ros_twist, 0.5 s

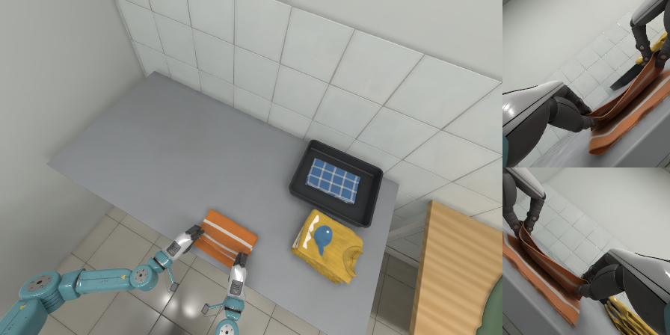R 662 -80 821, 72 16 -67, 65 15 74, 0, tips 16 37 126, 21 51 126, 4 47 125. L 669 95 822, 72 -17 -67, -65 15 -74, 0, tips 16 -39 125, 20 -51 126, 4 -46 125. Base. Camera 555 -103 1692, 45 16 -88, 45 -89 7

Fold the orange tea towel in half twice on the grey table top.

right_twist: {linear: {x: -0.027, y: -0.001, z: -0.018}, angular: {x: -0.01, y: 0.03, z: 0.02}}
right_gripper: {position: 0.000}
right_thumb: {thumb_x: 0.000, thumb_y: 0.000, thumb_z: 0.000}
right_index: {index_x: 0.000, index_y: 0.000, index_z: 0.000}
right_middle: {middle_x: 0.000, middle_y: 0.000, middle_z: 0.000}
left_twist: {linear: {x: -0.025, y: 0.001, z: -0.019}, angular: {x: 0.02, y: 0.03, z: 0.00}}
left_gripper: {position: 0.000}
left_thumb: {thumb_x: 0.000, thumb_y: 0.000, thumb_z: 0.000}
left_index: {index_x: 0.000, index_y: 0.000, index_z: 0.000}
left_middle: {middle_x: 0.000, middle_y: 0.000, middle_z: 0.000}
cmd_vel: {linear: {x: 0.000, y: 0.000}, angular: {z: 0.000}}
